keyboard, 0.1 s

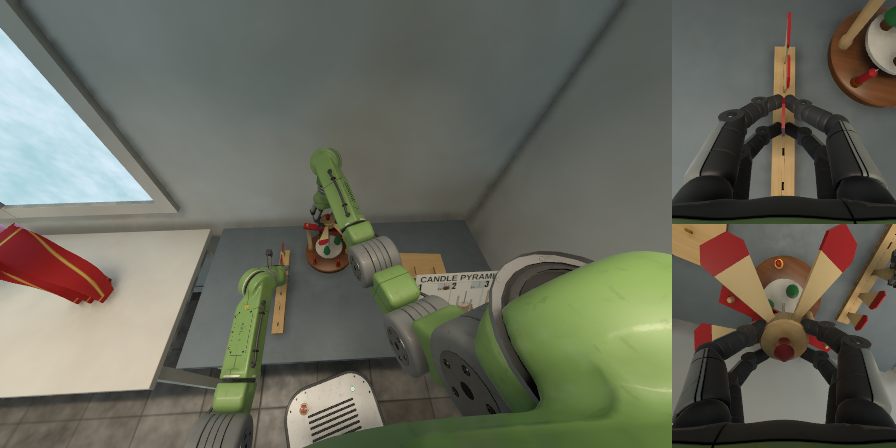R -29 631 535, -1 100 2, -93 0 -37, 34, tips 18 -26 145, 18 25 145, -18 25 146, -18 -24 145. L -216 771 393, -3 82 57, 100 1 5, 0, tips 19 6 146, 18 -7 146, -18 -7 146, -18 7 146. Base. Camera 862, 0 78 63, 100 0 0

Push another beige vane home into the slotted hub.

R> x15 L> d6 r14 w1 i1 q2 l3
